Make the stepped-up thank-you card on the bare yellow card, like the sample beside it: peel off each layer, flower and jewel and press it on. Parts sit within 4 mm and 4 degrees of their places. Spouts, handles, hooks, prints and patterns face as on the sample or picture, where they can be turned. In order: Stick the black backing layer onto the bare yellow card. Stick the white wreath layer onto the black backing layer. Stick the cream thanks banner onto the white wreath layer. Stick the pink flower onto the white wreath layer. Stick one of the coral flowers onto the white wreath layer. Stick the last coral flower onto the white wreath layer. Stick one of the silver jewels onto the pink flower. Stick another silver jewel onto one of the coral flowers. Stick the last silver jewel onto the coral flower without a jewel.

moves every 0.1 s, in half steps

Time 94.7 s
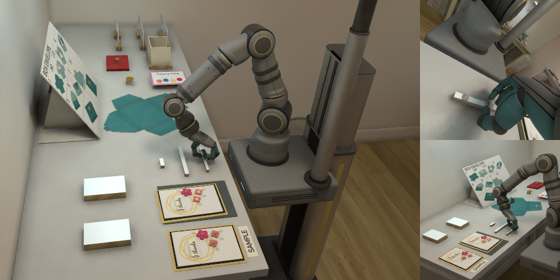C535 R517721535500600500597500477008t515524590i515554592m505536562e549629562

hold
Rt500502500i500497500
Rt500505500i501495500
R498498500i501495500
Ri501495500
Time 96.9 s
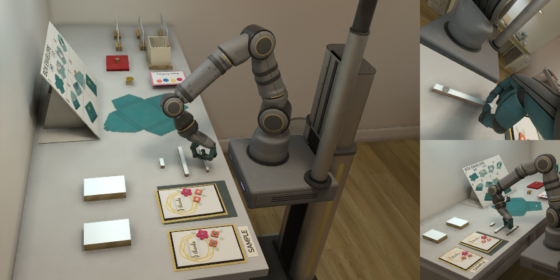C535 R516717525500600500598500478000t515529591i516546592m505537558e549629561

R488488378500496500500
R487494374498496500500
R487502374498496500500
R488508378498496500500
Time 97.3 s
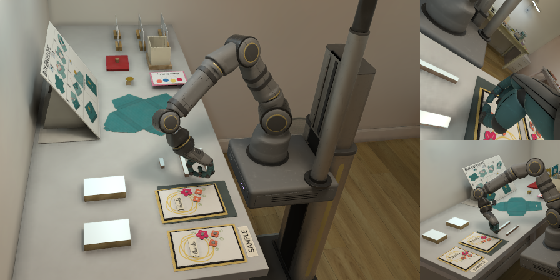C535 R514716502500600500598500481000t515529591i516546592m505537558e538635556

R488514388
R491516416498498500500
R492518448
R495512477
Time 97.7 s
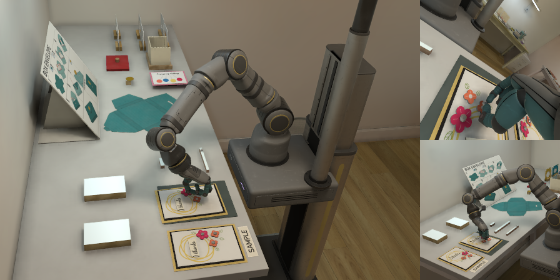C535 R512719488500600500598500482000t515529591i516546592m505537558e530643548

hold
R500500500
hold
hold
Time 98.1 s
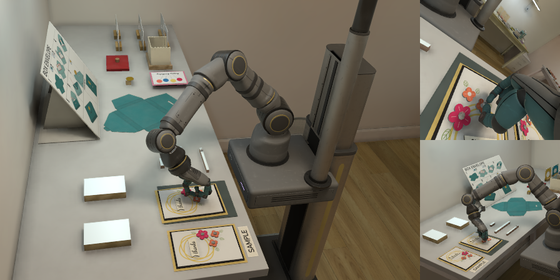C535 R512719487500600500598500482000t515529591i516546592m505537558e529643547

R499504502
R500510502
R500516502500498500500
R500514502
